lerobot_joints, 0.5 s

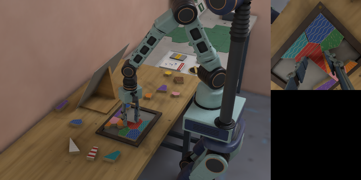R joints -50 22 -22 127 16 33 48, 350 193 52, 0 1 -100, 52 85 0, 51. Torso joints 369. Base. Camera -299 1390 1086, 39 -75 -54, -89 -46 -1
{"j1.pos": -50.3, "j2.pos": 21.6, "j3.pos": -22.1, "j4.pos": 127.4, "j5.pos": 15.6, "j6.pos": 33.4, "j7.pos": 48.0, "grip.pos": 37, "t1.pos": 368.6, "forward.pos": 0.0, "left.pos": 0.0, "turn_left.pos": 0.0}

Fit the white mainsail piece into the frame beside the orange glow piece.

{"j1.pos": -55.3, "j2.pos": 27.8, "j3.pos": -23.5, "j4.pos": 110.6, "j5.pos": 16.1, "j6.pos": 44.5, "j7.pos": 54.1, "grip.pos": 42, "t1.pos": 368.4, "forward.pos": 0.2, "left.pos": 0.2, "turn_left.pos": 0.0}
